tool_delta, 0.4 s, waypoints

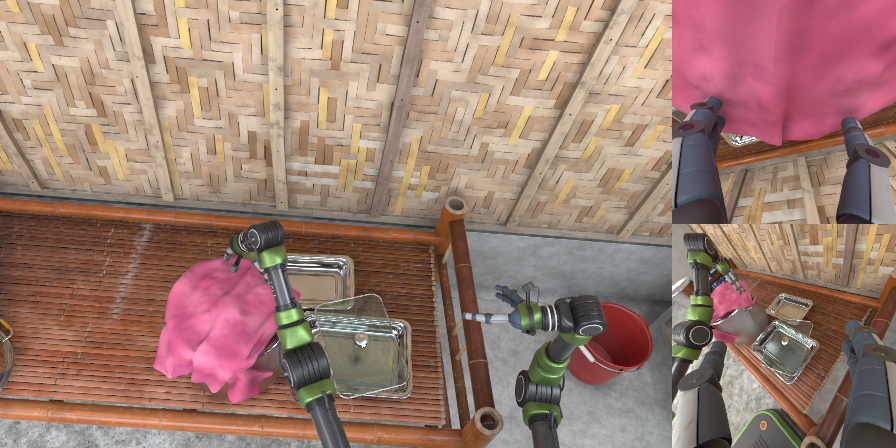R 467 1274 723, -66 52 54, 73 27 63, 126, tips 0 -75 146, 12 74 147, -12 74 147. L -144 1476 927, 3 100 5, -90 0 43, 126, tips 0 75 145, 12 -74 147, -12 -74 147. Camera 1783, 6 80 60, 100 -7 0

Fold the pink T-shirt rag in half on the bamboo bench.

R500500499500500500500 L500500503500501500500
